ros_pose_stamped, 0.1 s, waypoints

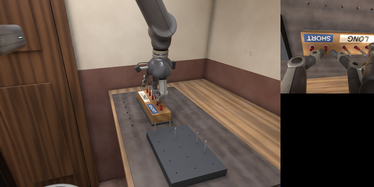R 640 23 102, 0 12 -99, 2 99 12, 12, tips 0 -18 176, 30 113 167, 0 16 178, -30 116 164. Camera 399 -584 397, 24 89 -40, 96 -27 -3
pose: {position: {x: 0.6405, y: 0.0232, z: 0.1017}, orientation: {x: 0.012, y: 0.998, z: 0.061, w: 0.001}}
gripper: {position: 0.0116}
thumb: {thumb_x: 0.0000, thumb_y: -0.0185, thumb_z: 0.1755}
index: {index_x: 0.0303, index_y: 0.1129, index_z: 0.1665}
middle: {middle_x: 0.0000, middle_y: 0.0164, middle_z: 0.1780}
ring: {ring_x: -0.0303, ring_y: 0.1162, ring_z: 0.1644}

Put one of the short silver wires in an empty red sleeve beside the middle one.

pose: {position: {x: 0.6408, y: 0.0188, z: 0.1176}, orientation: {x: 0.011, y: 0.998, z: 0.062, w: 0.004}}
gripper: {position: 0.0122}
index: {index_x: 0.0303, index_y: 0.1239, index_z: 0.1575}
middle: {middle_x: 0.0000, middle_y: 0.0168, middle_z: 0.1779}
ring: {ring_x: -0.0303, ring_y: 0.1222, ring_z: 0.1594}
